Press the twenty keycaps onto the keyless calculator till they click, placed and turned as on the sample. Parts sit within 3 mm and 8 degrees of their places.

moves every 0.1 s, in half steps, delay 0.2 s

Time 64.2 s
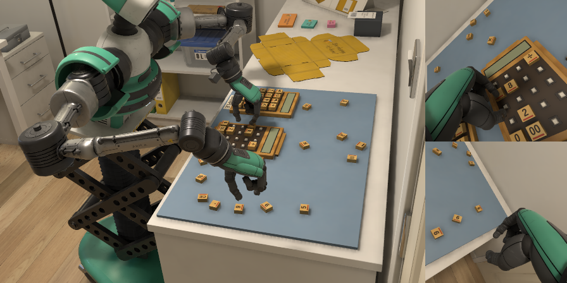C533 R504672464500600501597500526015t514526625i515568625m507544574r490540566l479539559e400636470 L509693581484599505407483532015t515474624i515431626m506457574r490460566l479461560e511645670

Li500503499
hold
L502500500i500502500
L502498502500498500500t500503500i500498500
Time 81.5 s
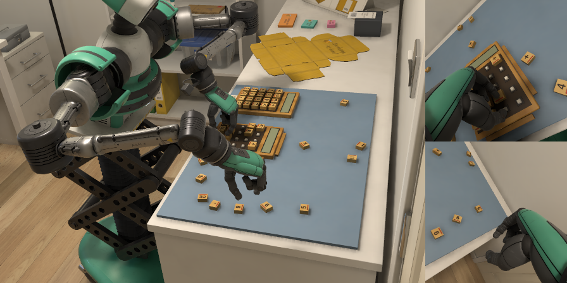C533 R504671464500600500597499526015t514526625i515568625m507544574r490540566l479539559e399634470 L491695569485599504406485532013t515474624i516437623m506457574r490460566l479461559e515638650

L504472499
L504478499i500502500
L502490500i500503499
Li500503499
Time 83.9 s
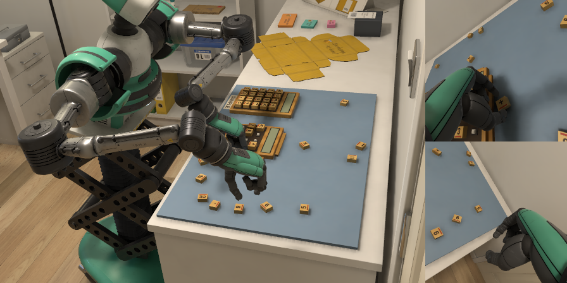C533 R504671464500600500597499526015t514526625i515568625m507544574r490540566l479539559e399635470 L498699541500600500400500501016t515476624i515432625m506457574r490460566l479461559e509638617

hold
hold
Lt500496500i500505500
L500502500
Lt500496500i500505500
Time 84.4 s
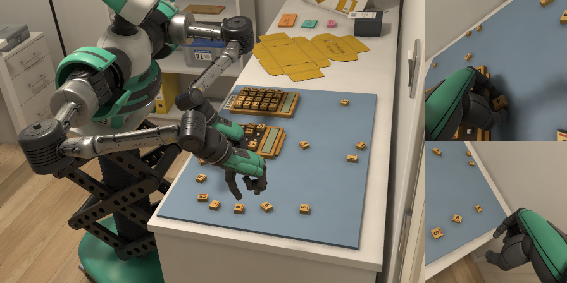C533 R504671464500600500597499526015t514526625i515568625m507544574r490540566l479539559e399635470 L498702541500600500400500501016t515476624i515432625m506457574r490460566l479461559e508639616

Lt500496500i500505500
Li500505500
Lt500496500i501506500
L498500502t500498499i501505498
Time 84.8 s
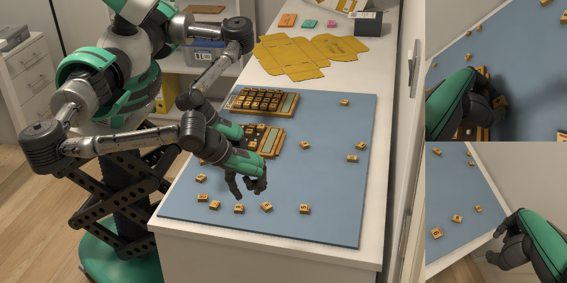C533 R504671464500600500597499526015t514526625i515568625m507544574r490540566l479539559e399635470 L498702541500600500400500501009t515471624i515436626m506457574r490460566l479461559e508640616

Lt501492498i502510497m500500498r500500498l500500498e500492500
Lt501487496i502514495m500500497r500500497
Lt502485496l501500497
Lt502484496i502513496m500500497r500500497
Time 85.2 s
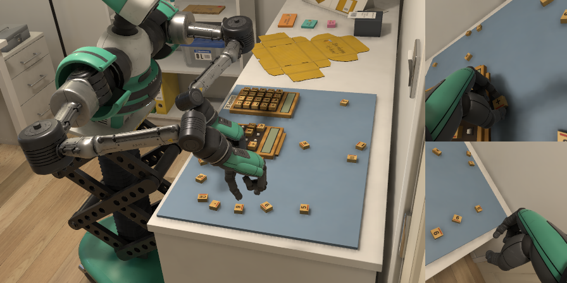C533 R504671464500600500597499526015t514526625i515568625m507544574r490540566l479539559e399635470 L498702541500600500400500501008t515471624i516439625m506456573r490460565l479461558e509639616

Lm500500497r500500497l501499498
L499480506500504500500t501485496m500500497l500500498
L496448517500510500500t501486496i502514495m500500497r500500497l500500498
L491434535500516502500
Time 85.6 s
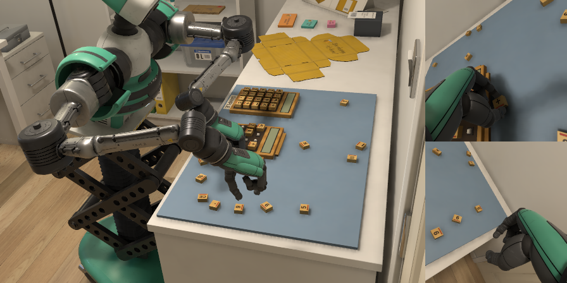C533 R504671464500600500597499526015t514526625i515568625m507544574r490540566l479539559e399635470 L497702541500600500400500501007t515469624i516439626m506456570r490460561l479460556e508638616

L485446553501524504500m500500497r500499497l500499498
L481470562501528504500
L480492564501528504500m500500497r500499498l500499498e519486574
L484512557501524504500
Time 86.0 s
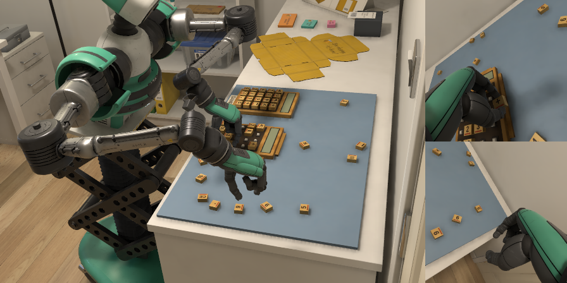C533 R504671464500600501597499526015t514526625i515568625m507544574r490540566l479539559e399635470 L495690549499600500401499515007t515469624i516439625m506456567r490459559l479460553e512633625

L488528540501520504500t502486496m500499498r500499498
L493528522501514504500m500499498l500499499
L496516509
Lr499498499
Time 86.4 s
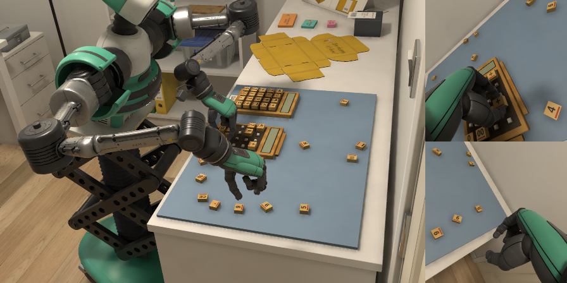C533 R504671464500600500597499526015t514526625i515568625m507544574r490540566l479539559e399634470 L492694560496600501405496531007t515469624i516439625m506456564r490459557l478459552e515633638

hold
hold
L502504500503496497500
L503510497503494497500t501490497i501511497
L502510498t500496499i500504499
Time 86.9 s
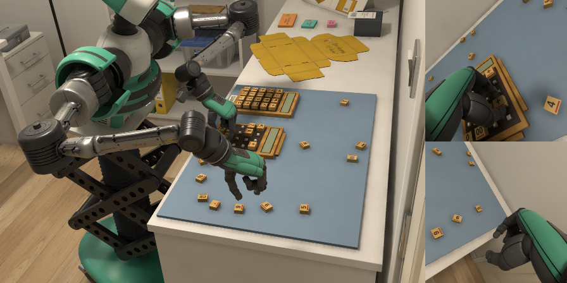C533 R504671464500600500597499526015t514526625i515568625m507544574r490540566l479539559e399634470 L492695560496600501405495532007t515469624i516439625m506455563r490457556l478458551e515634639

L502506500502498500500t500501500i500499500
Lt500501500i500499500
Lt500502500i500498500
Lt500502500i500498500
